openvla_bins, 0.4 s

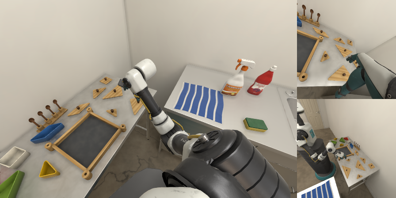R -93 -30 668, 0 69 72, -64 -55 53, 96, tips 15 -12 123, 23 106 124, 6 106 125, -10 40 66, -22 39 60. Base. Head -40 46. Camera 1530, 0 -69 -72

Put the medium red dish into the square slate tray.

129 128 127 128 128 128 255 128 128 128 128 128 128 128 128 128 128 128 128 128 128 128 129 130 139 128 128
